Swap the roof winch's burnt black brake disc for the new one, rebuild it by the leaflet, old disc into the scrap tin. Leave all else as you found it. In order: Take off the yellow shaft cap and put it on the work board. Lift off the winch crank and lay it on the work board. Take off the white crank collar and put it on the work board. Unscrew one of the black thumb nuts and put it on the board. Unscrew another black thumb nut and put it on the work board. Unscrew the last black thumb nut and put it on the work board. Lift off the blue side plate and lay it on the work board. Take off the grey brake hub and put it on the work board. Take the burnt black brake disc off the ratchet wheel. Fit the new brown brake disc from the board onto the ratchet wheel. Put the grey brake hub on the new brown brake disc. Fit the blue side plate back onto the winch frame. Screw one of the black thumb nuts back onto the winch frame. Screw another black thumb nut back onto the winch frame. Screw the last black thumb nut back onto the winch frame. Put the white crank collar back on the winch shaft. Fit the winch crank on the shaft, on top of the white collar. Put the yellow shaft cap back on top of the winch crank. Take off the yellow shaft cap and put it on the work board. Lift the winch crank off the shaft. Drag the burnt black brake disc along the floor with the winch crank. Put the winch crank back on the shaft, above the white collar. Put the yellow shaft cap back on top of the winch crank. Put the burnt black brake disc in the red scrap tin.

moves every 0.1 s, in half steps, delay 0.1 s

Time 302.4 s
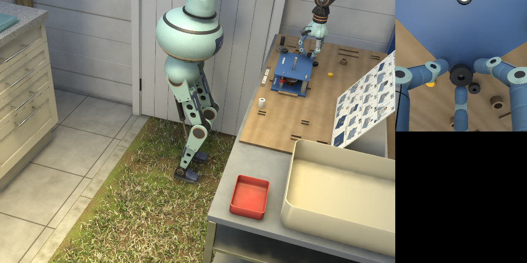C537 R639702676500600500479500598037t500474646i523513646m477513646e580587713

R500500500501398498500
R500500500500436500500
R500500500500476500500
hold
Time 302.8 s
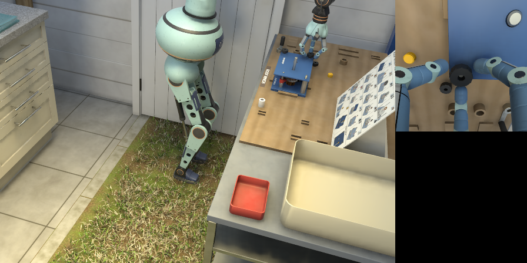C537 R639702676500600500428500569037t500474646i523513646m477513646e580587713

R500500500500500500500
Rt500504500i496498500m504498500
hold
R500500500500502500500t500504500i496498500
R500500500500504500500t500504500i496498500m504498500
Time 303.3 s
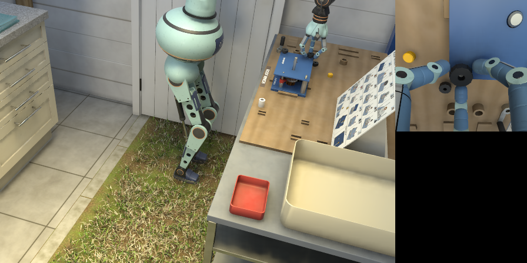C537 R639702676500600500428500569032t500476646i521512646m479512646e580587713

R500500500500506500500t500504500i496498500m504498500
R500500500500514500500t500504500i496498500m504498500
R500500500500528500500t500499500i499500500m500499500
R500500500500562500500t500504498i494497497m505497497
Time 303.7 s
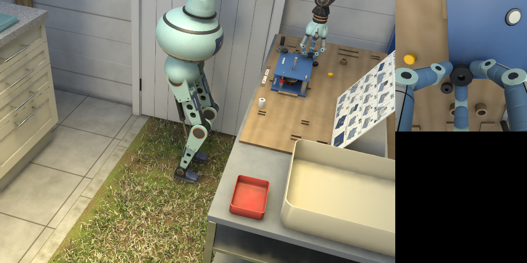C537 R639702676500600500430500572025t500479647i518510647m482511647e580587713

R500502500500592500500t500508496i489494494m510494495
R500500500500606500500t500510496i487494493m511492494
R500500500499608502500t500510496i486494493m512492494
R500500500499610502500
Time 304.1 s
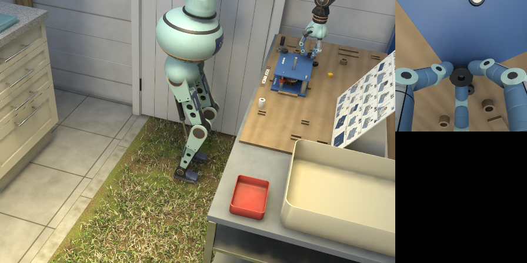C537 R639702676500600500475500597023t500481646i517508646m484510646e580587713

R500500500498610499500i486495494m512491494
R500500500498610499500
R500500500500612500500m511491494
R500500500500610500500
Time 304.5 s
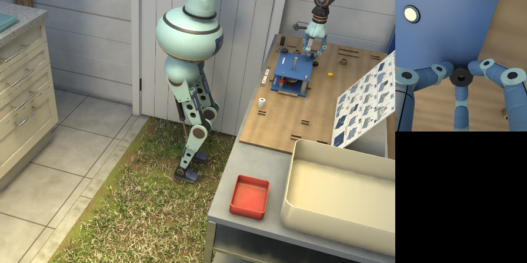C537 R639702676500600499563500578022t500481646i517508646m484510646e580587713

R501500498499608502500
R501500498499608502500
R501500498500610500500i486496494
R501500498500610500500
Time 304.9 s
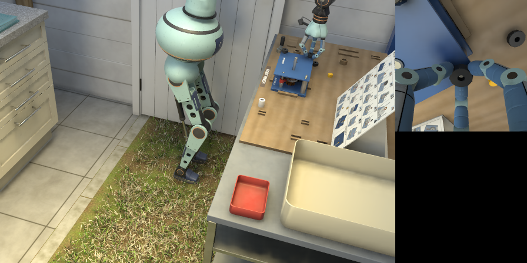C537 R639702676499600500600501507022t500481646i517508646m484510646e580587713

R501500498500610500500
R500500500498610499500
R498500499498612499500
R498500499499610502500
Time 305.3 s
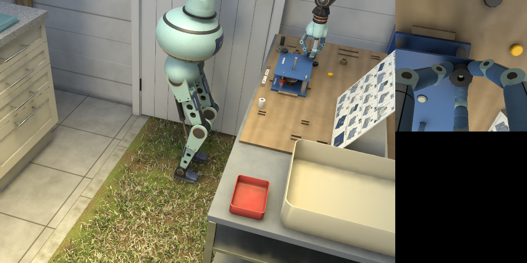C537 R639702676500600500573500431022t500481646i517508646m483510646e580587713

R498500499499608502500
R500500500500610500500
R498500499498610499500i486497494
R498500499500610500500
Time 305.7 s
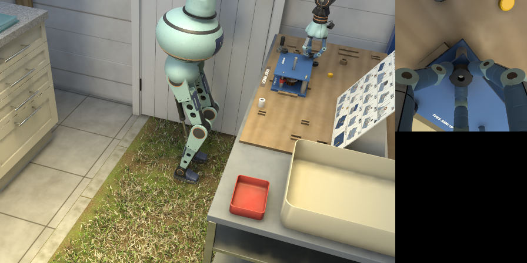C537 R639702676500600500499500400022t500481646i517509646m483510646e580587713

R500500500500610500500
R498500499499610502500
R498500499499608502500
R500500500499608502500
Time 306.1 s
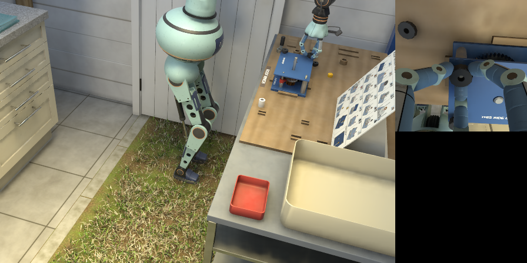C537 R639702675500600500425500434022t500481646i516509646m483509646e580587713

R499500502497610500500
R499500502498612499500
R499500502500602500500
R500500500500564500500
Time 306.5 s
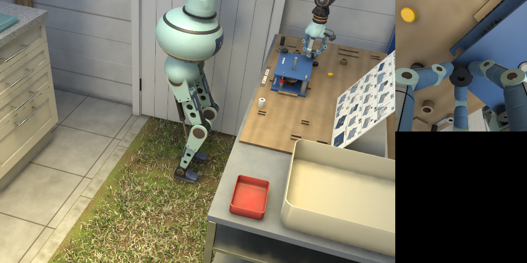C537 R639702675500600500400500509022t500481646i516509646m483509646e580587713

hold
hold
hold
Rt500505498i493498497m506496497
R499500502500498500500t500499500i500499500m501500500
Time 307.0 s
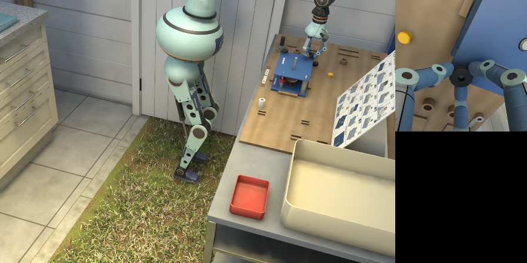C537 R639702675500600500407500536022t500481646i516509646m483509646e580587713

R499500502500494500500t500498500i502501500m498501500
R500500500500482500500t500496500i503502500m497502500
R500500500500446500500t500495500i505504500m495503500
R500500500500410500500t500495500i505503500
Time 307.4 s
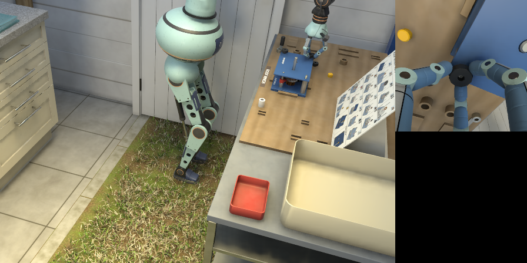C537 R639702675500600500405500530027t500478646i518510646m481510646e580587713

R500500500502394501500
R500500500502390501500
R500500500500390500500
R500500500501390498500
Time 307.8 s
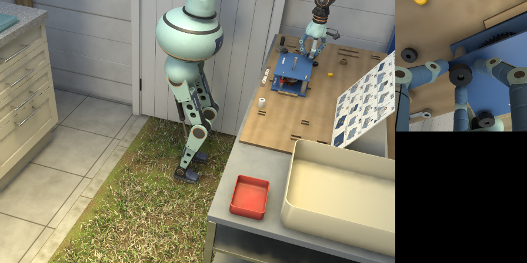C537 R639702676500600500410500457037t500473646i523513646m477513646e580587713

R500500500501390498500
R500500500500390500500
R500500500500390500500
R500500500502390501500
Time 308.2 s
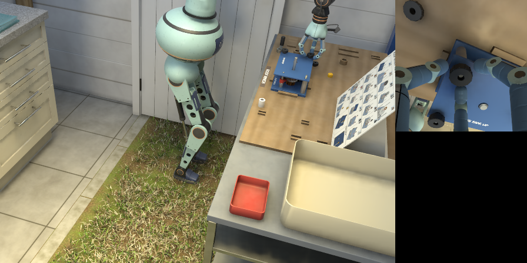C537 R639702676500600500470500404037t500473646i523513646m477513646e580587713

R500500500502388501500
R500500500503388500500
R500500500501388498500
R501500498500390500500
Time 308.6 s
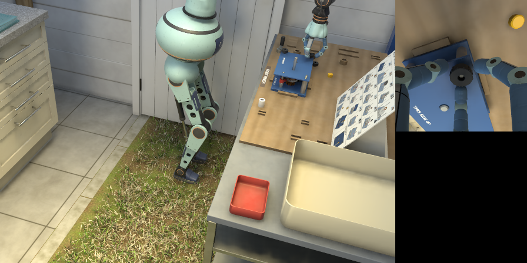C537 R639702676500600500551500414037t500473646i523513646m477513646e580587713

R500500500500390500500
R500500500502388501500
R500500500502388501500
R500500500500390500500
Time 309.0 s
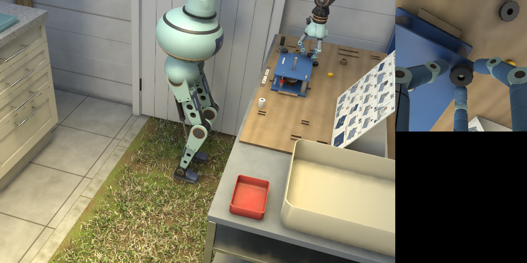C537 R639702675500600500598500480037t500473646i523513646m477513646e580587713

R500500500501390498500
R500500500501388498500
R500500500500390500500
R500500500500390500500
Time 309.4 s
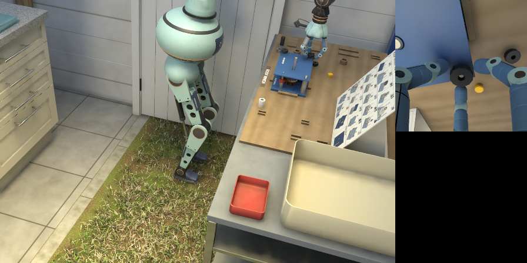C537 R639702675500600500581500559037t500473646i523513646m477513646e580587713

R500500500502390501500
R500500500502392501500
R500500500500390500500
R500500500501388498500
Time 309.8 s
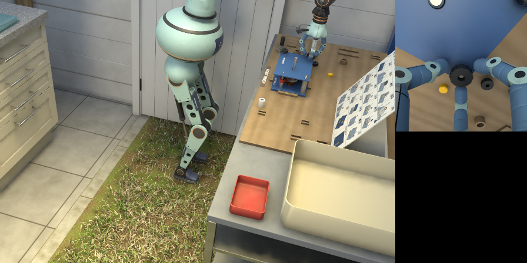C537 R639702675499600500511500599037t500473646i523513646m477513646e580587713

R500500500501388498500
R500500500500396500500
R500500500500436500500
hold
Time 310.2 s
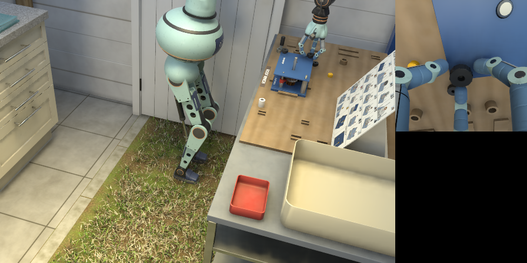C537 R639702675500600500435500576037t500473646i523513646m477513646e580587713

hold
R500500500500500500500
hold
Rt500504500i496498500m504498500
hold
R500500500500502500500t500504500m504498500
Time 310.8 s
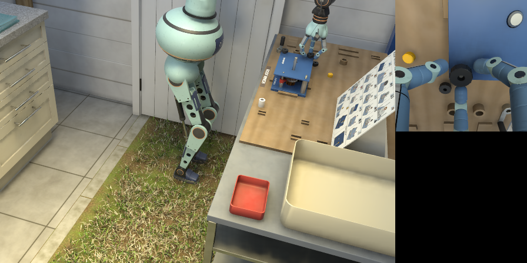C537 R639702676500600500428500569037t500473646i523513646m477513646e580587713

R500500500500504500500t500504500i496498500m504498500
R500500500500506500500t500504500i496498500m504498500
R500500500500514500500t500504500i496498500m502499500
R500500500500528500500t500499500i496498500m500500499
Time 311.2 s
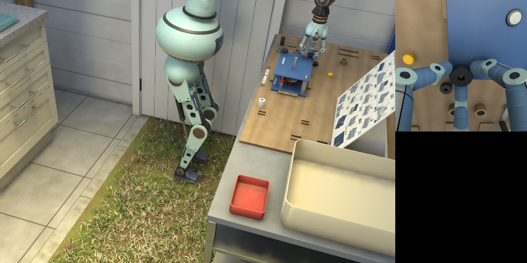C537 R639702676500600500429500571027t500479646i518511646m481511647e580587713

R500500500500560500500t500503499i496498498m505496498
R500500500500592500500t500507497i491495495m510493495
R500500500497608500500t500509497i490496495m511492495
R500500500497608500500t500509496i489495494m512492494
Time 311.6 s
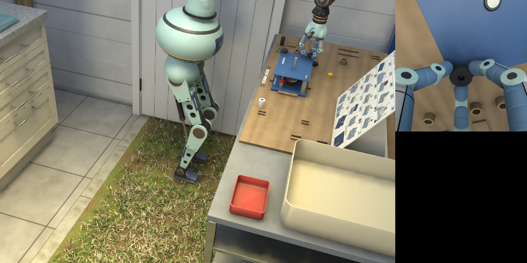C537 R639702676500600500467500594024t500480646i517509646m483510646e580587713

R500500500500610500500t500509496i487495494m513492494
R500500500500610500500t500510495i486494493m513491493
R500500500500610500500
R500500500500610500500
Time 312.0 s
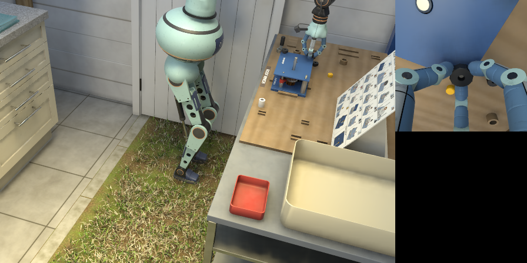C537 R639702675500600500546500589022t500481646i517509646m483510646e580587713

R500500500500608500500
R500500500499610502500
R500500500499610502500
R500500500500610500500
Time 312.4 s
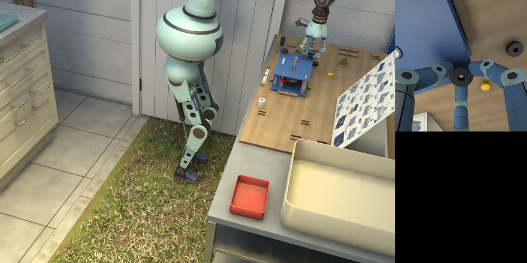C537 R639702676500600500593500537022t500481646i517509646m483510646e580587713

R500500500500610500500
R500500500500610500500
R500500500498610499500
R500500500497608500500
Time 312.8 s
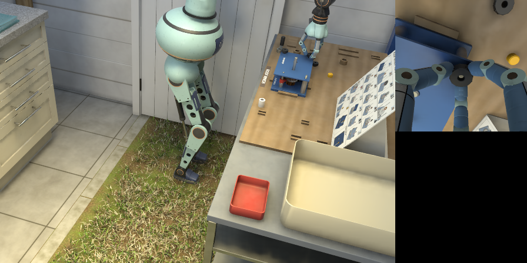C537 R639702676500600500585500447022t500481646i517509646m483510646e580587713

R500500500499610502500
R500500500500610500500
R500500500500610500500
R500500500500610500500
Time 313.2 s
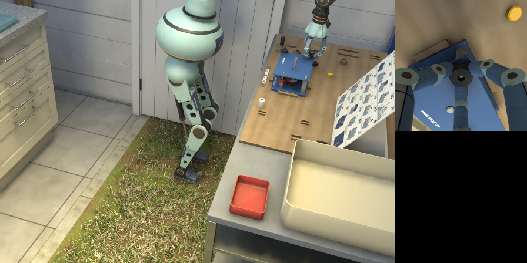C537 R639702676500600500519500402022t500481646i517509646m483509646e581587713

R500500500498610499500
R500500500498610499500
R500500500500608500500
R500500500500610500500
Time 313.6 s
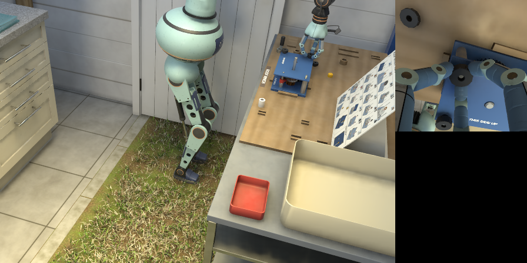C537 R639702676500600500441500419022t500481646i517509646m483509646e580587713

R500500500499610502500
R500500500499610502500
R500500500500608500500i486495494m512492494
R498500499498602499500
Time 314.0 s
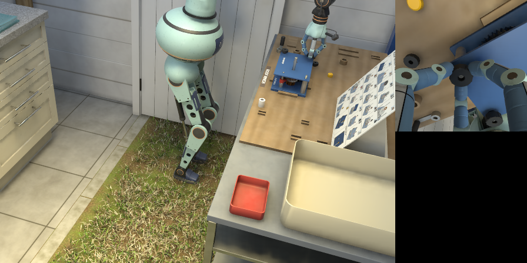C537 R639702676500600500401500489022t500481646i517509646m483509646e581587713

R498500499499564502500
R500500500500524500500
R500500500500504500500t500508497i489496495m511494495
Rt500506498i491497496m509495496
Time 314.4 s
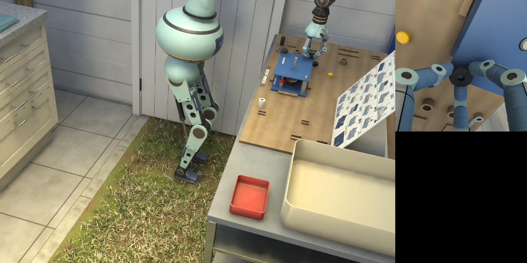C537 R639702676500600500407500536022t500481646i516509646m483509646e580587713

Rt500505498i493498497m507496497
Rt500502499i498499499m502499499
R500500500500498500500t500499500i501500500m499500500
R500500500500492500500t500497500i502501500m498501500
R500500500500482500500t500495500i504503500m496502500
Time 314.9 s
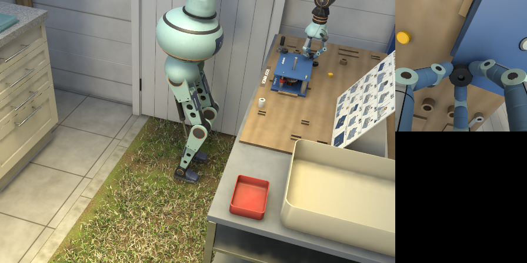C537 R639702676500600500407500536025t500480646i517510646m482510647e580587713

R500500500500446500500i503502500
R500500500500410500500t500498500i503502500m497502500
R500500500500392500500t500499500i502501500
R500500500503390500500t500499500i502501500m499501500
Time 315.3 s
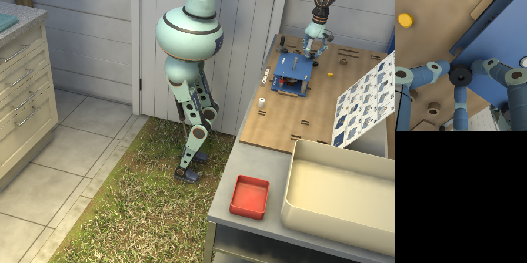C537 R639702676500600500400500498033t500475646i521512646m478512647e580587713

R500500500503390500500
R500500500500392500500m500501500
R500500500500390500500
R500500500501388498500
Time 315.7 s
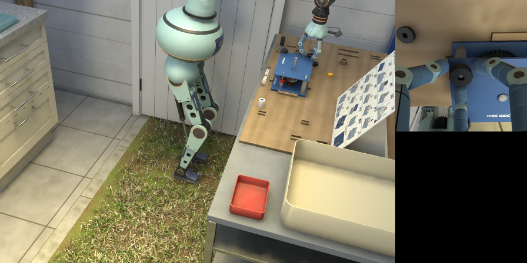C537 R639702676500600500433500426036t500474646i522513646m477513647e580587713

R500500500503392500500
R500500500502390501500
R500500500500388500500
R501500498501390498500
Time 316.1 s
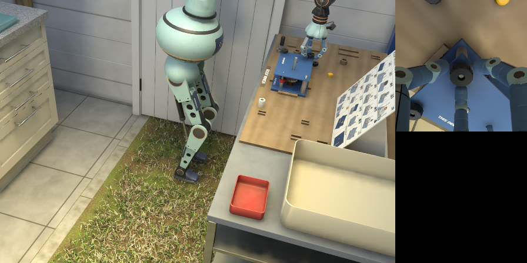C537 R639702676500600500510500400036t500474646i522513646m477513647e581587713

R500500500500392500500
R500500500500390500500
R500500500502388501500
R500500500502390501500
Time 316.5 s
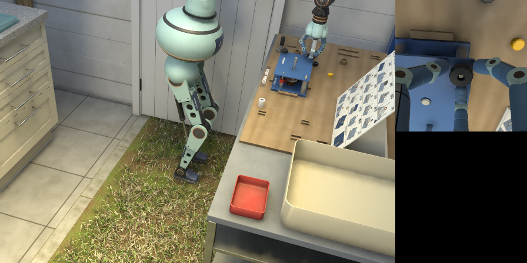C537 R639702676500600499580500440036t500474646i522513646m477513647e580587713

R500500500500390500500
R500500500501390498500
R500500500502390501500
R500500500502390501500
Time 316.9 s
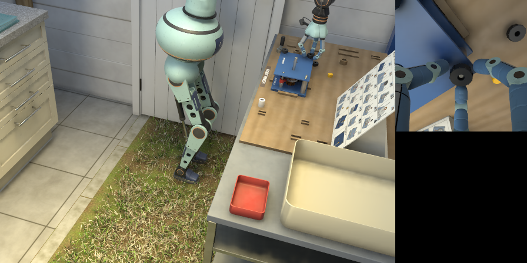C537 R639702676500600500598500518036t500474646i522513646m477513647e580587713

R500500500500392500500
R500500500501390498500
R500500500501390498500
R500500500500398500500
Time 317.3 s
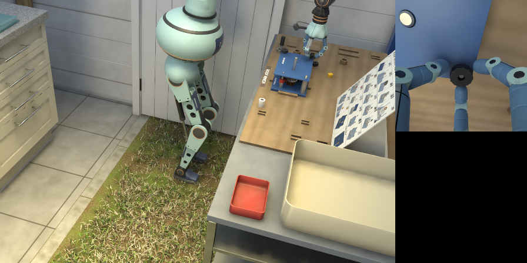C537 R639702675500600500561500579036t500474646i522513646m477513647e580587713

R500500500500436500500
R500500500500478500500
hold
hold
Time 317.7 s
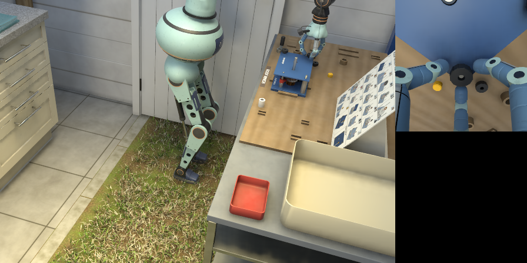C537 R639702675500600500507500600036t500474646i522513646m477513647e580587713

Rt500504500i496498500m505497500
hold
R500500500500502500500t500504500i496498500
R500500500500506500500t500504500i496498500m505497500
R500500500500512500500t500504500i496498500m505497500
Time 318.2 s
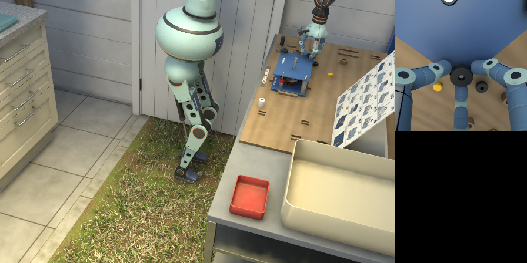C537 R639702675500600500507500600028t500478646i519511646m481511647e580587713

R500500500500522500500t500504501i501500500m501500500
R500500500500552500500t500503499i495497498m506496497
R500500500500582500500t500511494i483491491m517489490
R500500500499596502500t500519489i473485483m526483482
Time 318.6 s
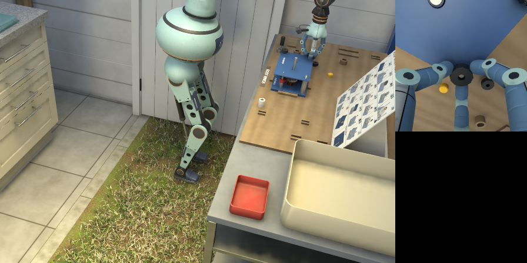C537 R639702675500600500529500596025t500481647i519510647m483511647e580587713

R500500500499600502500t500522487i471484480m528481479
R498500499500600500500i472485481
R498498499500600500500m527482481
R500498500500602500500
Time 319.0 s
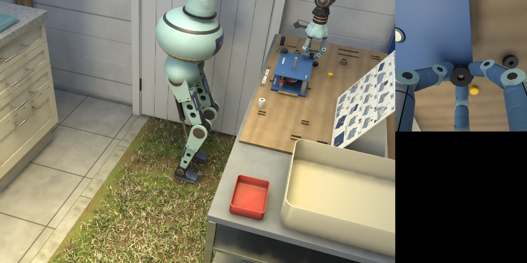C537 R639703676500600500580501560021t500482646i516509646m485510646e581588713

R500498500498600499500
R500498500498600499500
R500498500500596500500
R500498500500580500500i473485482m526481481
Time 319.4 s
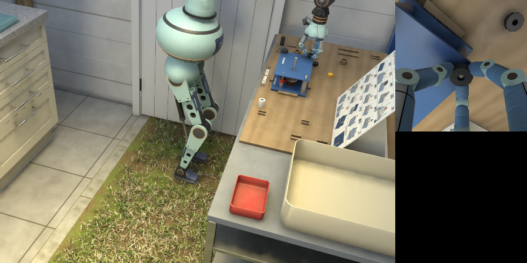C537 R639703675500600500598500479021t500482646i516509646m485510646e580587713

R500498500499562502500
R500498500500552500500t500519490i476487484m523482483
R500498500500550500500t500515493i481490489m518485488
R500498500500550500500
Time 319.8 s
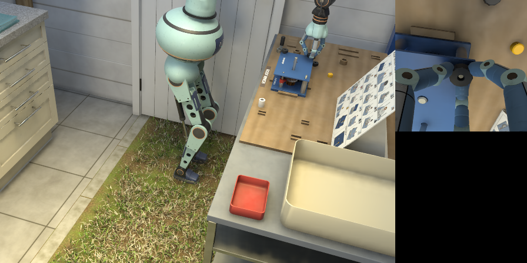C537 R639703675500600500575500434021t500481646i516509646m485510646e580587713

R500498500500552500500
R500498500500552500500
R499498502500550500500
R499498502500550500500
